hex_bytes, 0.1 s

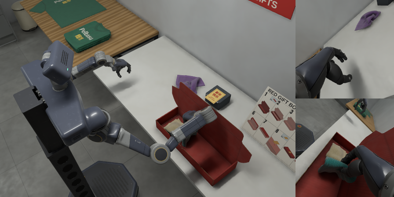R 137 1253 900, 0 100 0, -58 0 82, 6, tips 14 32 126, 24 52 126, 6 53 126, -10 43 56, -22 42 51. L -249 1238 1354, 7 100 5, -81 9 -58, 50, tips 15 -14 124, 24 -79 125, 6 -79 125, -10 -40 66, -22 -40 59. Base. Camera 1382, -5 74 67, 100 7 0

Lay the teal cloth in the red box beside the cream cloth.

8027998C68547FF814FFF800800800800800800800800800800800800800800800800800800800800800796800800800800800800800800800800800800800800800800800800
